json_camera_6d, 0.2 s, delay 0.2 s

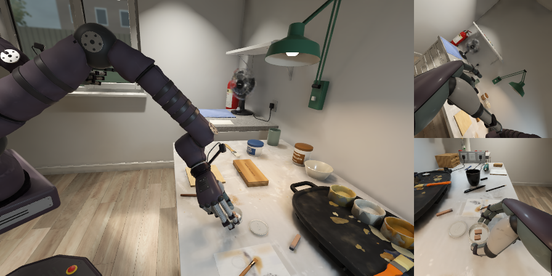R 77 230 571, 54 78 31, 1 36 -93, 48, tips 15 9 140, 24 72 140, 6 72 140, -9 37 58, -23 35 51. L -385 -251 700, 96 11 -25, -28 33 -90, 82, tips 15 25 137, 15 -109 141, 7 -35 80, -9 -32 70, -23 -31 63. Camera 458, 4 -94 -35
{"right": {"position": [0.077, 0.230, 0.571], "rotation": [0.841, -0.509, -0.183, 0.012, 0.356, -0.935], "gripper": 0.048, "thumb": [0.015, 0.009, 0.140], "index": [0.024, 0.072, 0.140], "middle": [0.006, 0.072, 0.140], "ring": [-0.009, 0.037, 0.058], "little": [-0.023, 0.035, 0.051]}, "left": {"position": [-0.385, -0.251, 0.700], "rotation": [0.017, -0.939, -0.344, -0.278, 0.326, -0.904], "gripper": 0.082, "thumb": [0.015, 0.025, 0.137], "index": [0.015, -0.109, 0.141], "middle": [0.007, -0.035, 0.080], "ring": [-0.009, -0.032, 0.070], "little": [-0.023, -0.031, 0.063]}}

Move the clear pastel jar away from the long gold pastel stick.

{"right": {"position": [-0.017, 0.232, 0.583], "rotation": [0.835, -0.547, -0.062, 0.163, 0.353, -0.921], "gripper": 0.034, "thumb": [0.015, 0.017, 0.139], "index": [0.024, 0.067, 0.139], "middle": [0.006, 0.068, 0.139], "ring": [-0.009, 0.037, 0.058], "little": [-0.023, 0.035, 0.052]}, "left": {"position": [-0.385, -0.251, 0.700], "rotation": [0.016, -0.939, -0.344, -0.277, 0.326, -0.904], "gripper": 0.082, "thumb": [0.015, 0.024, 0.137], "index": [0.016, -0.109, 0.141], "middle": [0.007, -0.035, 0.080], "ring": [-0.009, -0.032, 0.070], "little": [-0.022, -0.031, 0.063]}}
